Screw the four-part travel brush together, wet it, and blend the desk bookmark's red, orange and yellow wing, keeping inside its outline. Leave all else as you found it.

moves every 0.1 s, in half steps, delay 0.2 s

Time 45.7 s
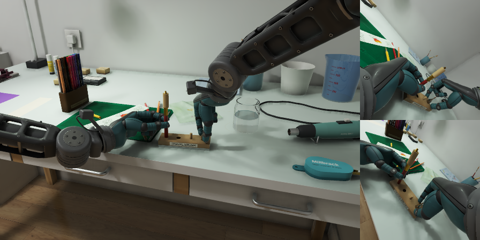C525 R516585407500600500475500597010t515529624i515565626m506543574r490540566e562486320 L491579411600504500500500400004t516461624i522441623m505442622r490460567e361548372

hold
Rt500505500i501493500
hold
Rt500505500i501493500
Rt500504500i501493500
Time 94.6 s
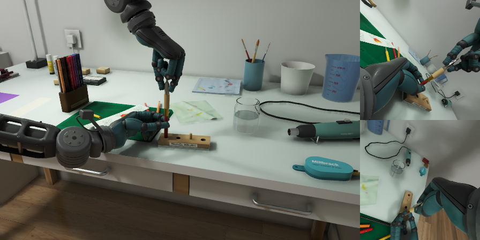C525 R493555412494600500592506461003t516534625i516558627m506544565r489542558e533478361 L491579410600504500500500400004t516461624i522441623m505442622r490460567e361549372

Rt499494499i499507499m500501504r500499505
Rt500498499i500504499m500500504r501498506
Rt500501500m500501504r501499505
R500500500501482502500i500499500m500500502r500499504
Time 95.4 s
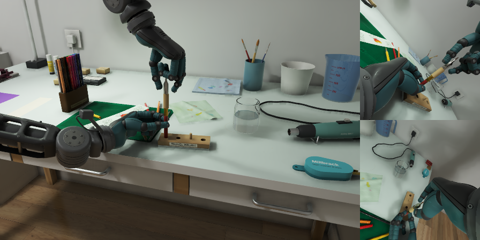C525 R493555412493600499598507480012t516528624i515565625m506544571r490540566e535475360 L491579411600504500500500400004t516461624i522441623m505442622r490460567e361549372

R498500501501378502500
R498500501501376502500m500499501e556470436
R497500499501376502500m500499501
R497500499501376502500e557480423
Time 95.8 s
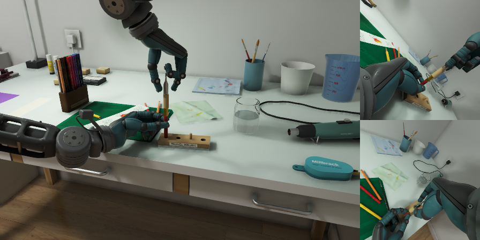C525 R493555413496600494582507557012t516528624i515565625m507544573r490540566e545470350 L491579411600504500500500400004t516461624i522441623m505442622r490460567e361548372

R497500499502376504500
R498498501502384504500e537482437
R498500501502400504500
R498498501501414502500e504462480
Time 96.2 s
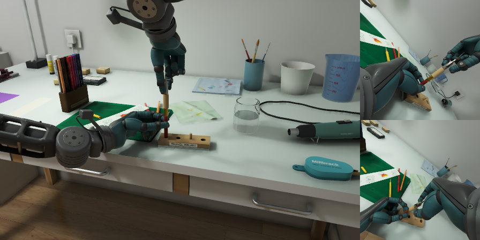C525 R493555413502600493510507599011t516528624i515565625m507543574r490540566e554466336 L491579411600504500500500400004t516461624i522441623m505442622r490460567e361548372

R500500500499426503500
R501498502501438502500
R499500503501444502500e505508496
R498498501501444502500e515544489
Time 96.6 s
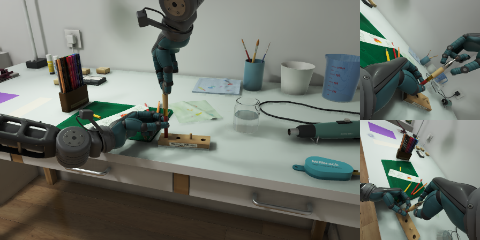C525 R493555412505600495454507589011t516528624i515565625m507543574r490540566e554460334 L491579411600504500500500400004t516461624i522441623m505442622r490460567e361548372

R500498500501440502500
R502500499500434500500
R500500500500428500500
R499500498501418502500
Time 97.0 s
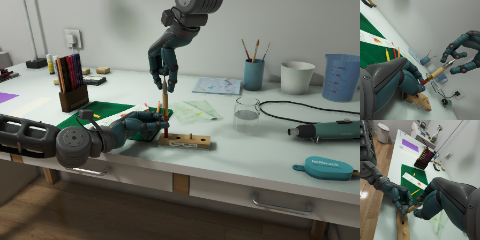C525 R493555413506600498424506565011t516528624i515565625m507543574r490540566e556469333 L491579410600504500500500400004t516461624i522441623m505442622r490460567e361549372

R499500498501406502500
R499500498503394501500e470532554
R500500500503384501500
R500500500501378502500e446514574
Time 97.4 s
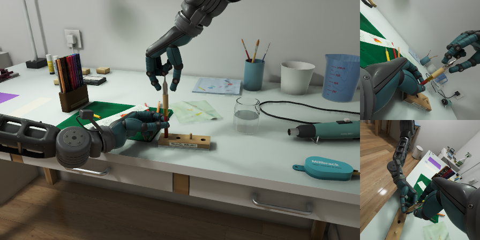C525 R493555412506600501401506511011t516528624i515565625m507543574r490540566e553478339 L491579410600504500500500400004t516461624i522441623m505442622r490460567e361549372

R502502499500376500500 Le501496506
R502500499502374499500
R503500501502374499500e435496563
R503502501502374499500
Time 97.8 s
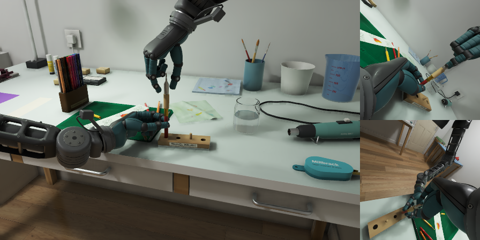C525 R493555412502600506425505434011t516528624i515565625m507543574r490540566e542480353 L491579410600504500500500400004t516461624i522441623m505442622r490460567e361548372

R503500501501376497500e444486546
R503502501501382497500
R503500503501398497500e470478521
R505500502501422497500
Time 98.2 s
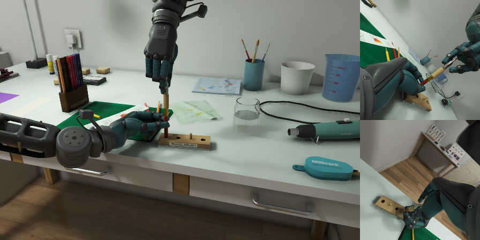C525 R492555412496600506501506400011t516528624i515565625m507543574r490540566e531478362 L491579411600504500500500400004t516461624i522441623m505442622r490460567e361548372

R503500501501458497500
R500502500502484499500
R500500500
hold
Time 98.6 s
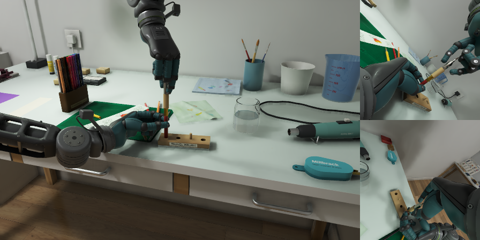C525 R493555412495600504545506411011t516528624i515565625m507543574r490540566e529476364 L491579411600504500500500400004t516461624i522441623m505442622r490460567e361548372

hold
hold
hold
Rt499505500i500495500
R501500502
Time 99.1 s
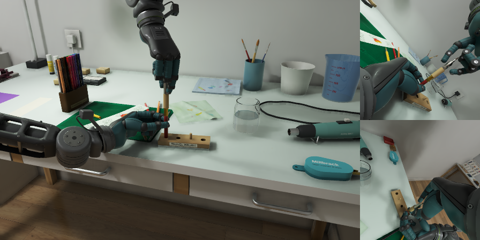C525 R493555412495600505545506411011t516528624i515565625m507543574r490540566e529476364 L491579411600504500500500400004t516461624i522441623m505442622r490460567e361548372

Ri501495500
Rt500504500i501495500
Rt500504500i500495500
Rt500504500i500495500
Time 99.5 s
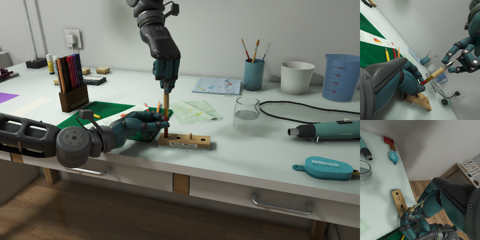C525 R493555413495600505545506411003t515533624i516559626m507543574r490540566e529476364 L491579411600504500500500400004t516461624i522441623m505442622r490460567e361548372

Rt501503499i501496499
Rt501506498i501493497m500500497r500500498
Ri501494497r500500497
Rt501509498i501492498m500500497r500500497
R499500503m500500497r500500497
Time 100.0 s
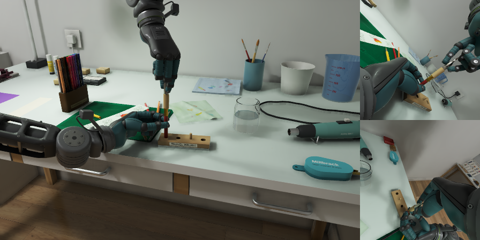C525 R493555413495600505545506411001t515534624i516557625m507543573r490540565e529476364 L491579411600504500500500400004t516461624i522441623m505442622r490460567e361548372

Rm500500497r500500497
R500502500500508500500
R500502500500528500500m500500497r500501498
R500500500500554500500e506508493
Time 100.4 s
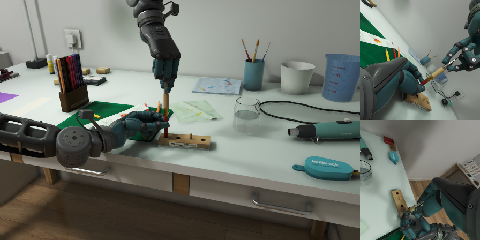C525 R493555413495600505544506410001t515534625i516557626m507544569r490540560e529476364 L491579411600504500500500400004t516461624i522441623m505442622r490460567e361548372

R500500500500578500500
R499500498499592498500m500501498r500501499
R499502498498600501500e535516475
R498500501500602500500
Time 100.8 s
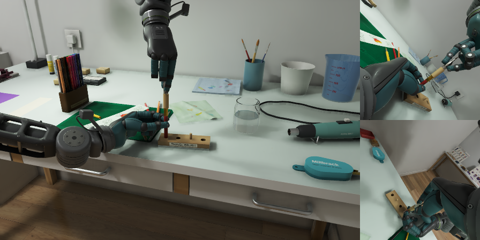C525 R493555413497600506506506400001t514534625i516557626m507544566r490541559e532479362 L491579411600504500500500400004t516461624i522441623m505442622r490460567e361548372

R500500500500602500500e548502460
R500500500500600500500
R500502500500600500500
R498502501500600500500e554496442
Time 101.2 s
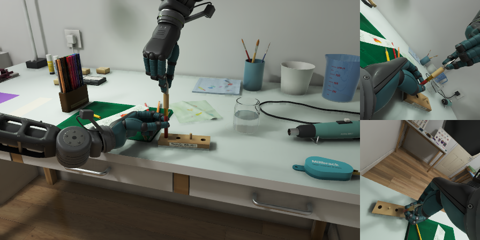C525 R493555413502600506440506420002t514534625i516557626m507545565r490542558e541480354 L491579411600504500500500400004t516461624i522441623m505442622r490460567e361548372

R497500499500602500500
R500500500500602500500e548482438
R502500499500602500500
R500502500500598500500
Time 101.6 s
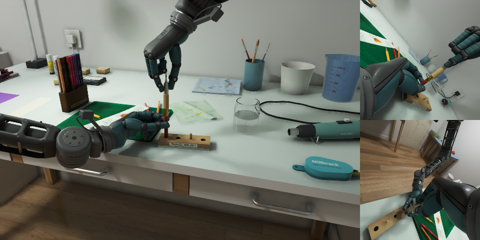C525 R493555413506600503403507478002t514534625i516557626m507545565r490542558e551479343 L491579411600504500500500400004t516461624i522441623m505442622r490460567e361549372

R500502500500594500500e524464456
R500502500500586500500
R500500500500578500500
R500502500500568500500e506476484
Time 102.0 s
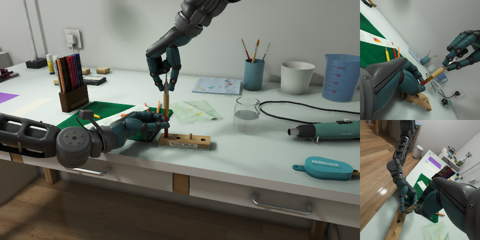C525 R493555413507600499410507543001t514534625i516557626m507545565r490542558e556472334 L491579410600504500500500400004t516461624i522441623m505442622r490460567e361548372

R499500498500562500500e507496486
R500502500500560500500e510514484
R503500501500562500500
R503502501499566498500
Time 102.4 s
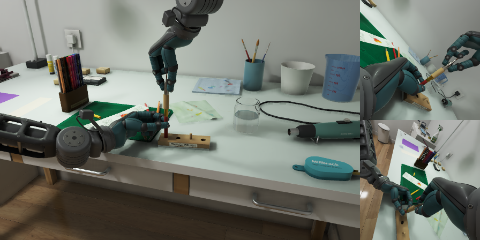C525 R493555413505600496439506579001t514534625i516557626m507545565r490542558e557469331 L491579410600504500500500400004t516461624i522441623m505442622r490460567e361548372

R503502501499576498500
R501502502499586498500
R502502499500596500500
R502502499501600497500t504508498e474514549
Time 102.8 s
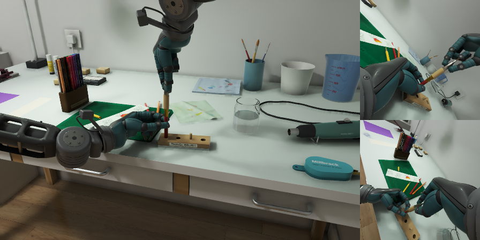C525 R493555413503600494482507598001t514534625i516557626m507545565r490542558e557473332 L491579410600504500500500400004t516461624i522441623m505442622r490460567e361548372

R502502499499602498500
R500500500499602498500e453506570
R502502499499602498500
R502502499498602496500e445508567
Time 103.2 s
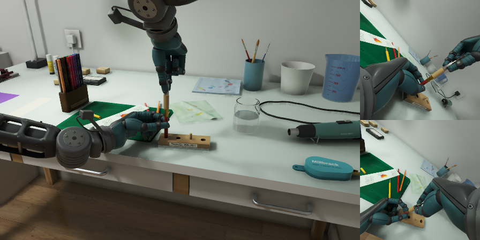C525 R493555413498600494548507588001t515534625i516557626m507545565r490542558e551476343 L491579410600504500500500400004t516461624i522441623m505442622r490460567e361548372

R501504497497602497500
R499500498497602499500e451518551
R501502497497602499500
R501500497497598499500e458524537
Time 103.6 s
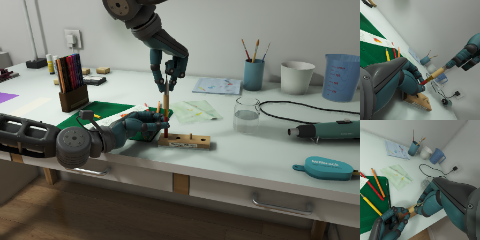C525 R493555413494600496593507536001t515534625i516557626m507545565r490542558e541479354 L491579411600504500500500400004t516461624i522441623m505442622r490460567e361548372

R498502496497582499500e467502529
R499500498499562498500e472480524
R500500500499534498500
hold
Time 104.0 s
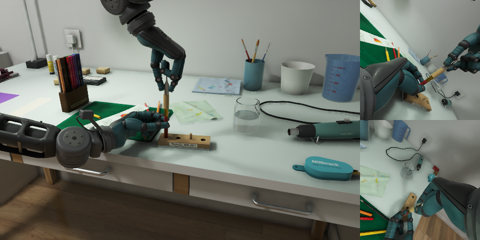C525 R493555412493600499596507475001t515534625i516557626m507545565r490542558e534480360 L491579410600504500500500400004t516461624i522441623m505442622r490460567e361548372

hold
hold
Rt501507498i501493498
Rt500503499i500497499
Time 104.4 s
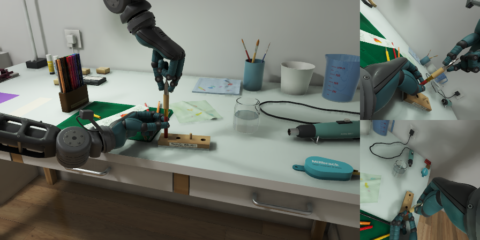C525 R493555412493600500594506465001t515534625i516557626m507545565r490542558e533479361 L491579410600504500500500400004t516461624i522441623m505442622r490460567e361548372

Rt500499500i500501500
Rt501497500i500503500
Rt501496500i500505500
Rt500493499i499509499m500500502r500499503
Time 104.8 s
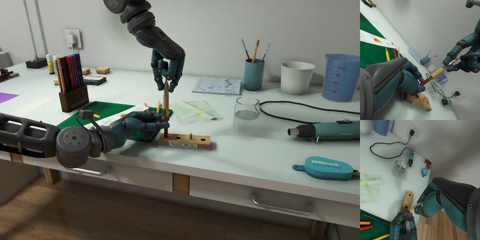C525 R493555412493600500594506465004t515533625i516558626m507545565r490542558e533479361 L491579410600504500500500400004t516461624i522441623m505442622r490460567e361548372

Rt500497500i499506500m500501504r500499505
Ri499503500m500499506r500499505
Rt500501500r500499504
R500500500500480500500m499500502r500499503
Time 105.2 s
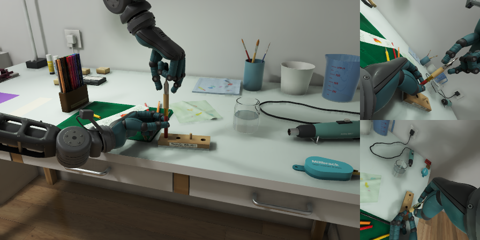C525 R493555412493600500594506465012t515528625i515566626m507545569r490541563e533479361 L491579411600504500500500400004t516461624i522441623m505442622r490460567e361548372

R500500500500452500500m499500502e513482490
R501500502501420502500m500500502
R503500501501396502500m500499503e536464468
R501500502501382502500m500500502
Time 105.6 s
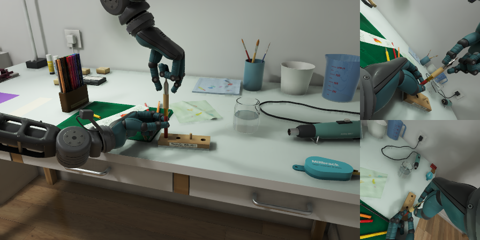C525 R493555413493600498600507494011t515529624i515566626m506544572r490540566e536476359 L491579411600504500500500400004t516461624i522441623m505442622r490460567e361548372

R498500501501378502500e554468444
R498500501501378502500
R498500501501378502500e559480427
R498500501501378502500e555484424
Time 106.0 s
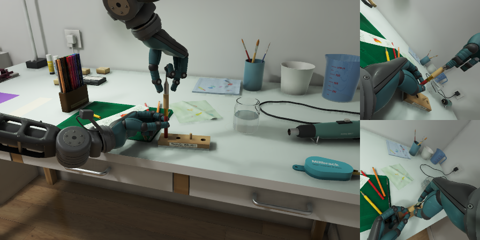C525 R493555413497600493571507570011t515529624i515565626m506544574r490540566e546470349 L491579411600504500500500400004t516461624i522441623m505442622r490460567e361548372

R498500501502378504500e544484429
R498500501502388504500
R498500501502404504500e518478463
R498500501502418504500e500462487
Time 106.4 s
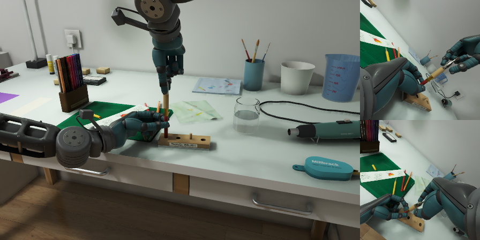C525 R493555413503600493497507600011t515529624i515565626m506544574r490540566e554467336 L491579410600504500500500400004t516461624i522441623m505442622r490460567e361548372

R498498501502428504500
R501500502501438502500e496480500
R501498502501444502500e506518495
R500500500500444500500e516552488
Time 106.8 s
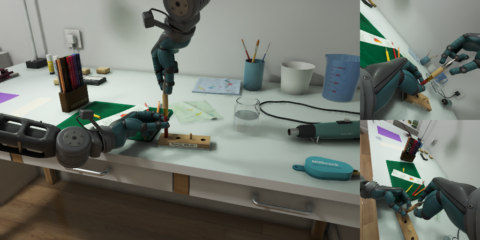C525 R493555413505600496448506585011t515529624i515565626m506544574r490540566e554461334 L491579410600504500500500400004t516461624i522441623m505442622r490460567e361548372

R499500498500440500500
R499500498501432502500
R500498500501426502500
R500500500501416502500
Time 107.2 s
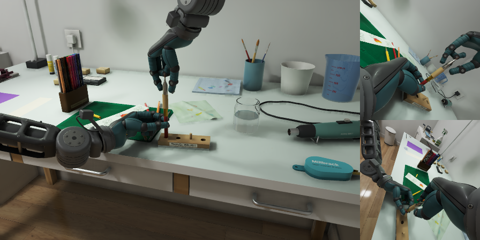C525 R493555413506600498418506557011t515529624i515565626m506544574r490540566e556471333 L491579410600504500500500400004t516461624i522441623m505442622r490460567e361548372

R499500498500404500500e477536541
R497500499503394501500
R500498500503386501500e453520570
R500500500501380502500
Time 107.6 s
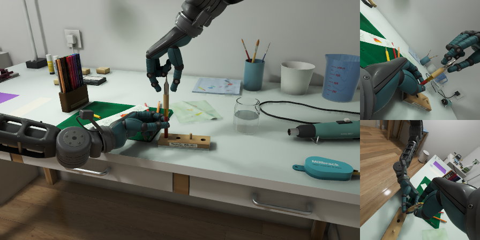C525 R493555413506600502400506498011t515529624i515565626m506544574r490540566e553479340 L491579410600504500500500400004t516461624i522441623m505442622r490460567e361548372

R500500500500376500500e436506576
R502502499502376499500
R503500501502376499500e436492561
R503500501502378499500
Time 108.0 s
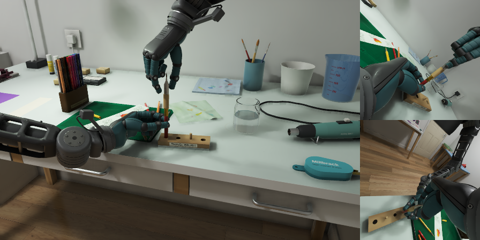C525 R492555412501600506435505424011t515529624i515565626m506544574r490540566e541481354 L491579411600504500500500400004t516461624i522441623m505442622r490460567e361548372

R503500501501378497500e446482545
R504502500501386497500
R504500500501402497500e474478519
R503500503502430499500
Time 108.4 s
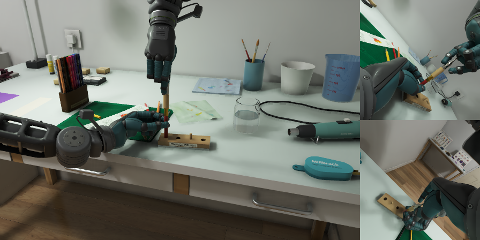C525 R492555412496600505511506401011t515529624i515565626m506544574r490540566e531479363 L491579411600504500500500400004t516461624i522441623m505442622r490460567e361549372

R502500504502464499500
hold
hold
hold
